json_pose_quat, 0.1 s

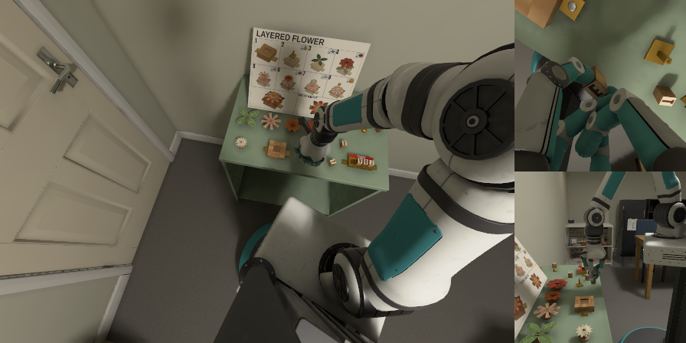R 368 225 69, 0 2 -100, 6 -100 -2, 15, tips 0 -25 146, -20 7 93, 6 9 147, -7 9 147, 13 4 122. Base. Camera -11 217 781, 31 19 -93, 52 -85 0
{"arm": {"position": [0.368, 0.225, 0.069], "rotation": [0.008, -1.000, -0.028, -0.001], "gripper": 0.015, "thumb": [0.000, -0.025, 0.146], "index": [-0.020, 0.007, 0.093], "middle": [0.006, 0.009, 0.147], "ring": [-0.007, 0.009, 0.147], "little": [0.013, 0.004, 0.122]}, "base": [0.000, 0.000, 0.000]}

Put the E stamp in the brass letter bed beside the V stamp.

{"arm": {"position": [0.385, 0.203, 0.085], "rotation": [0.015, -0.987, -0.159, 0.005], "gripper": 0.000, "thumb": [0.000, -0.016, 0.142], "index": [-0.020, 0.007, 0.094], "middle": [0.002, 0.003, 0.144], "ring": [-0.002, 0.003, 0.143], "little": [0.014, 0.005, 0.120]}}
